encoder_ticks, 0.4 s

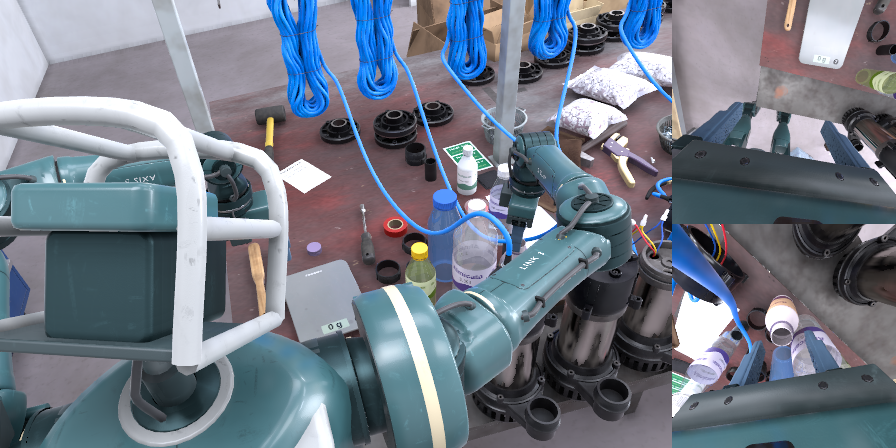R joints 86 68 -102 58 -80 74 -65, 476 -573 192, 4 4 -100, -81 59 -1, 56. L joints 117 3 -107 88 -62 78 -103, 413 -56 357, 0 0 -100, 0 -100 0, 110. Torso joints 488. Camera -281 -129 992, 75 -8 -65, -22 -97 -13
3029,2819,885,2707,1140,2893,1304,56,3379,2087,833,3044,1345,2932,877,110,488

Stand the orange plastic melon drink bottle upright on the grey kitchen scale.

2999,2802,886,2682,1151,2867,1293,56,3380,2087,833,3045,1345,2932,877,110,488
